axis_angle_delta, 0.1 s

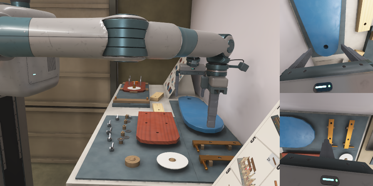R 741 -10 78, -1 -1 -100, 6 -100 1, 0. L 681 461 60, -3 17 -99, -99 -16 0, 128. Base. Camera 636 -765 360, -18 95 -24, 98 19 2

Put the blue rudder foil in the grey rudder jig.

right position: 1.0 3.8 -1.7; rotation: 0.01 -0.12 0.99 5.5
left position: 0.2 -0.1 0.0; rotation: 0.34 -0.77 -0.54 0.3
base: 0.0 0.0 0.0
